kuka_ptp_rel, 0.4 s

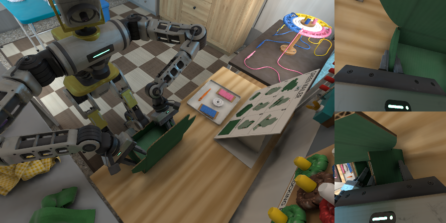R joints 92 58 -97 117 -101 50 -110, 474 -141 73, 41 43 -81, -2 -88 -48, 45. L joints 98 24 -115 116 47 -72 103, 474 61 21, 62 -1 -78, -2 -100 0, 9. Torso joints 270. Base. Camera 676 -244 687, -36 44 -82, 72 69 6

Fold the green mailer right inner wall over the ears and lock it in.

R: PTP_REL {A1 3.69, A2 -7.71, A3 -4.95, A4 4.11, A5 -16.82, A6 12.57, A7 13.53}
R: GRIP(43.5)
L: PTP_REL {A1 0.28, A2 0.06, A3 0.16, A4 0.07, A5 0.39, A6 -0.04, A7 -0.20}
L: GRIP(7.2)
SET_torso({t1 -2.4})
SET_base({forward 0.1, left -0.2, turn_left -0.05})
